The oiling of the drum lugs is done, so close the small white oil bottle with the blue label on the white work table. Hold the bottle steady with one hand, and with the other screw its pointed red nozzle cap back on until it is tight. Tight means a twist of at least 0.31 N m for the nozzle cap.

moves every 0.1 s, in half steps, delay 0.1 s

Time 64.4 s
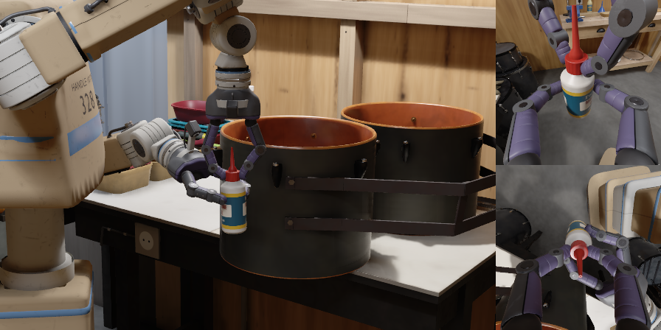C515 R494595591501600499404501529018t500484645i500518646e485509540 L493606591566526429427500432035t500525645i500474645e404613669

R498496498500566500500
R496496498500558500500
R496498496502552500500t500523488i500464480e500498498
R496498496502534500500t500508497i500486495
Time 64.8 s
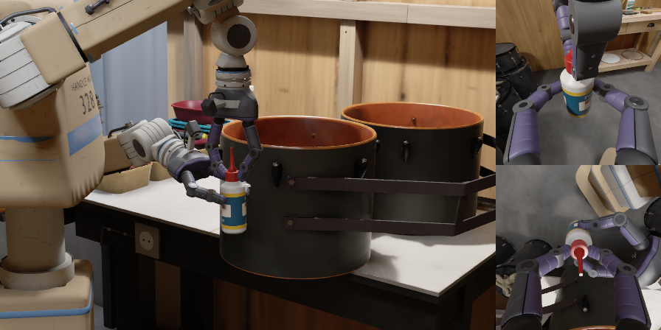C515 R494595591501600499423501564018t500483645i500518646e485508540 L493606591565526429426500433035t500525645i500473646e404613669

Rt500499500i500501500
R498496498t500497500i500503500
Rt500496500i500505500
Rt500494500i500506500
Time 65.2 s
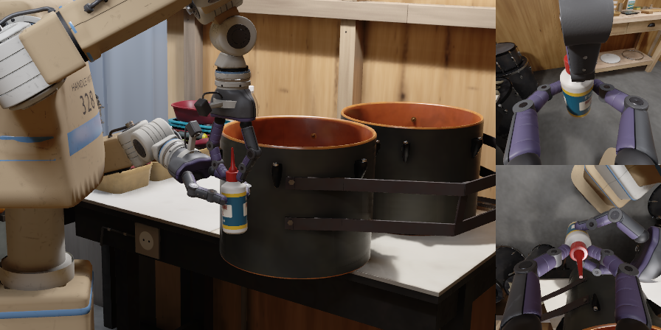C515 R494595591501600499425501566025t500480645i500521646e485508540 L493606591566526429427500432035t500525645i500474646e404613669

Rt500494500 L498496498500498500500
hold
R498498498500494500500
R498498498500466500500
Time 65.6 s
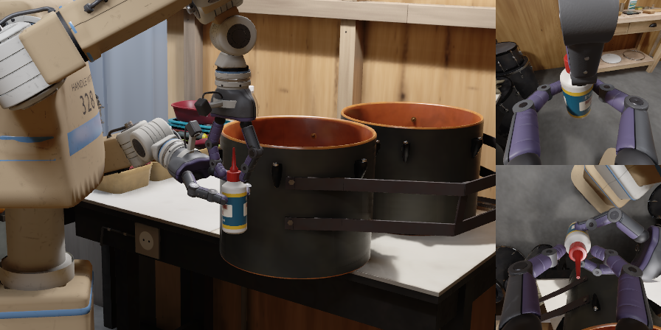C515 R494595591501600499424501565035t500474645i500525646e485508540 L493606591566526430427500431035t500525645i500474646e404613668

R498498498500440500500
R498496498500454500500
hold
R498498498500498500500
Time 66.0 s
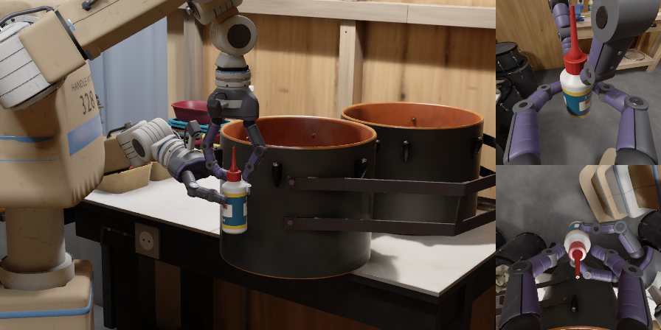C515 R494595591501600499409501541035t500474645i500526646e484506540 L493606591566526430427500431035t500525645i500474646e404613668

hold
Rt500499500
R500498498t500505499i500491498
R502498500500500498500t500503500i500496500
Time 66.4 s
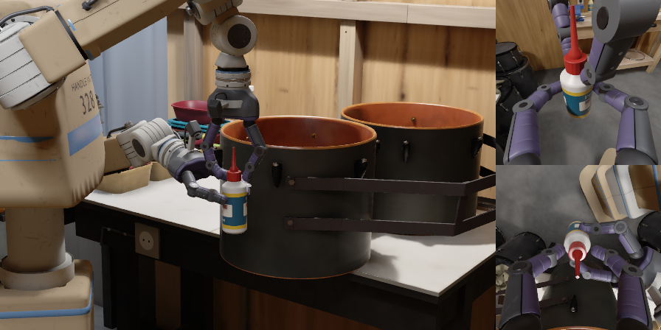C515 R494595591501600499409501541034t500474645i500524646e484506540 L493606591566526430427500431035t500525645i500474646e404613668

Rt500503501i500496501
R500496498t500502501i500498501 L498498498
Rt500503501i500496501
Rt500505500i500495500
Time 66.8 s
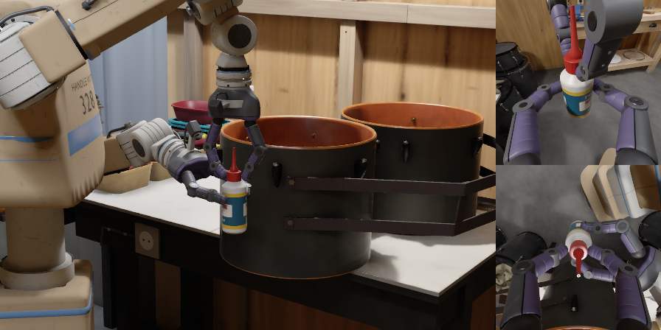C515 R494595591502600499409502540024t500479646i500519647e484506541 L493606591566526430427500431035t500525645i500473646e403613668

Rt500505500i500494500
Rt500502500i500496499
Rt500513494i500478490
Rt500525487i500462478
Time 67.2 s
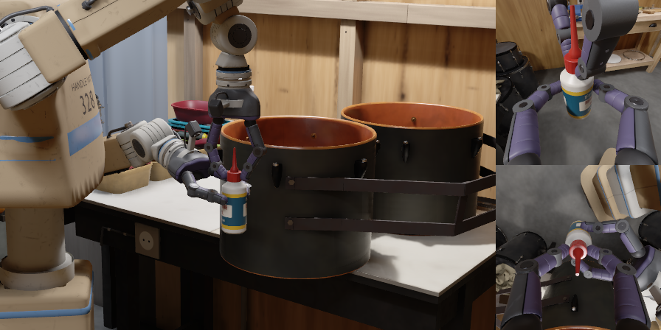C515 R494595591502600499409502540019t500481646i500517647e484506541 L493606591566526430427500431035t500525645i500474646e403613668

Rt500532481i500454468
R498498498500502500500t500529484i500458472
R498498498500516500500t500523489i500464480
R498496496500532500500t500516494i500472487
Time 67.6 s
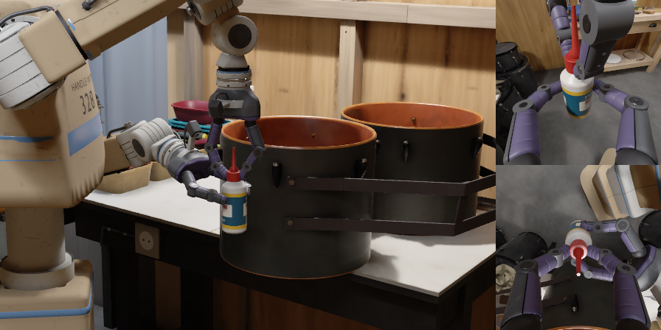C515 R494595591501600499412502548018t500483645i500517646e484507541 L493606591566526430427500432035t500525645i500474646e403613668

R498496496500540500500t500513495i500476490
R498498498500540500500t500517493i500472487
R498498498502540500500t500521490i500468483
R498496498502540498500t500524488i500464479
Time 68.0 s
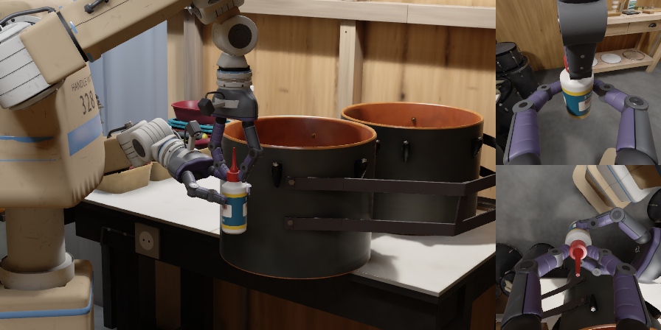C515 R494595591501600499430501571018t500482645i500517646e485508540 L493606591566526429427500432035t500524644i500473646e404613669

R498496498500540498500t500527486i500460476e494492503
R498498498500538500500t500530484i500457472 Lt500469486i500548473
R498496498500526500500t500531483i500455469
hold
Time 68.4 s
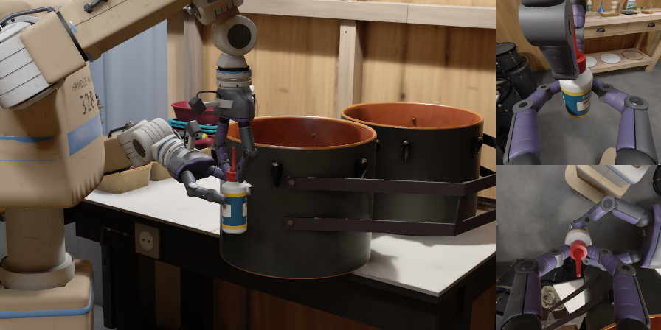C515 R494595591501600499446502584017t500483645i500517646e485508541 L493606591565526429426500432035t500524644i500472647e404613669

Rt500530483
R498498496
hold
R498496496500504500500
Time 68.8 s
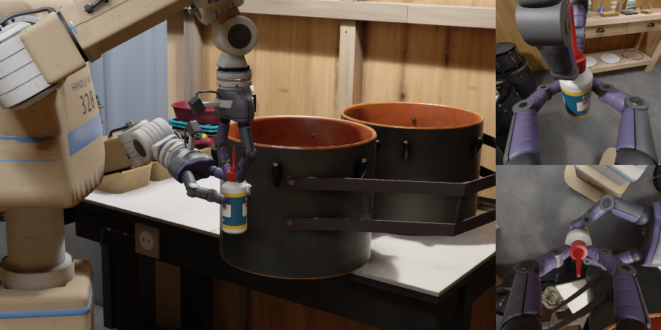C515 R494595591501600499446502584017t500483645i500517646e485508541 L493606591565526429426501433035t500524644i500472647e404613669

R498496498500514500500
R498496498502524500500e500498500
R498496498502520500500
Lt500471487
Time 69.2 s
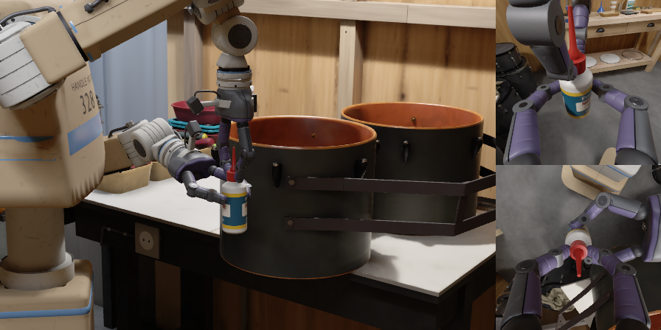C515 R494595591501600500455501589017t500483645i500517646e485508540 L493606591565526429426501432034t500523644i500473647e404612669

hold
hold
Rt500516493i500474488
Rt500499500i500499500 Li500549471
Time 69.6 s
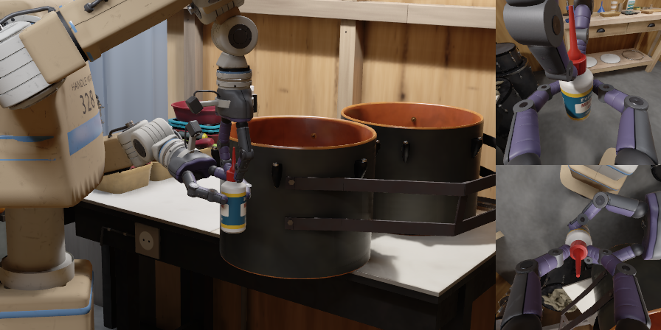C515 R494595591501600500455501589018t500483645i500517646e485508540 L493606591566526429426500432034t500524644i500473647e404612669

Rt500498500i500502500
Rt500496500i500503500
Rt500492500i500508500
Rt500491501i500509500
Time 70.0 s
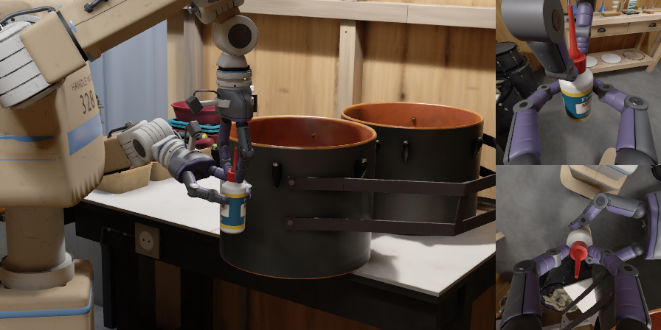C515 R494595591501600500456501590028t500478645i500522647e485508540 L493606591566526430427500432034t500524644i500473646e404612669

Rt500495501
Ri500503500
R498486498t500497500i500503500
R498466496
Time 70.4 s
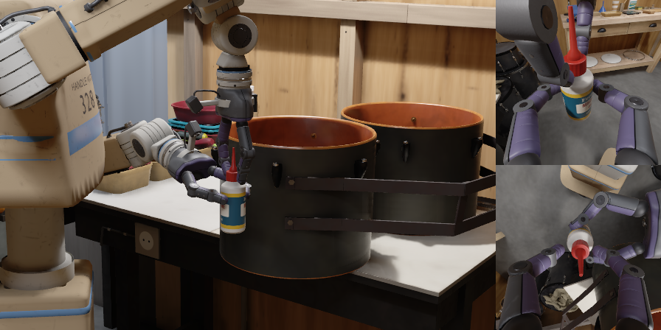C515 R494594591501600499456501590040t500472646i500528647e485507540 L493606591566526430427500431034t500524644i500473646e403612668

R498446496e480466498
R498434498e468452500
R498432500e466454502
R498434498
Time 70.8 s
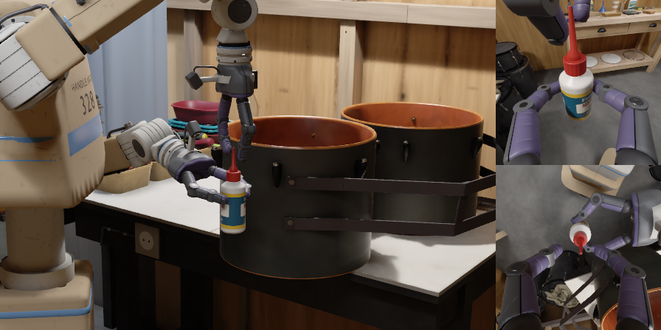C515 R494581591501600500456501590044t500469646i500530647e479498539 L493606591566526430427500431034t500524644i500473646e403613668

R498452498
R498476498
R498492498
hold
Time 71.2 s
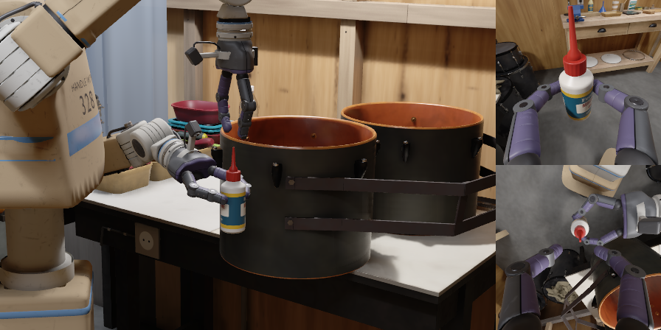C515 R494575591501600500456501590044t500469646i500530647e476495539 L493606591566526430427500431034t500524644i500473646e404613668

hold
L486504518
L474512539
L466518556
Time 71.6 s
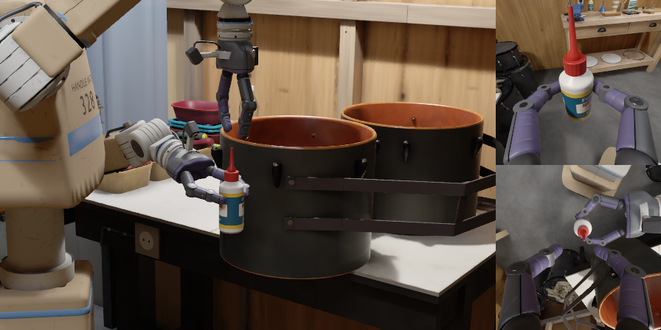C515 R494575591501600500456501590044t500469646i500530647e476495539 L490608597566526430427500431034t500524644i500473646e400612673

L463522563
L458526573
L455526584
R498498496 L456524588
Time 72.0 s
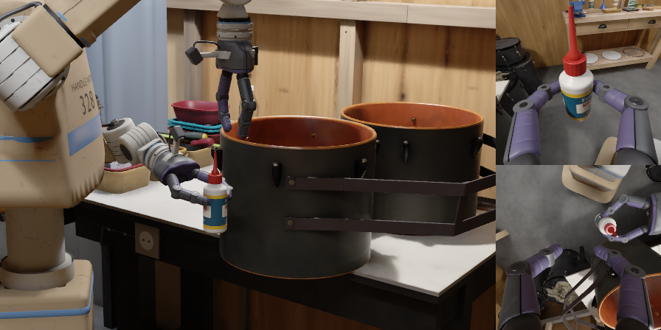C515 R494575591501600499456501590044t500469646i500530647e476495539 L483613612566526430427500432034t500524644i500473646e388604688

L458524591500498500500
L460522591500488500500
L464518587500476500500
L466516587500468500500e412452486
